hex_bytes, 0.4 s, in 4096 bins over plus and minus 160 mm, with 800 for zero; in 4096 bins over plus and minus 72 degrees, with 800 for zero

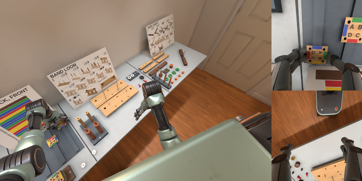R 71 652 322, 0 100 0, -92 0 -38, 126, tips 0 -75 146, 12 74 147, -12 74 147. L -504 770 296, 0 100 0, -71 0 -70, 50, tips 0 34 146, 12 -33 147, -12 -33 147. Base. Camera 787, 0 80 60, 100 0 0

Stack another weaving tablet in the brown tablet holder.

8008008008008008000008008008008008008008008008008AF8536A98008017F9B81800800800800800800800800800800800800
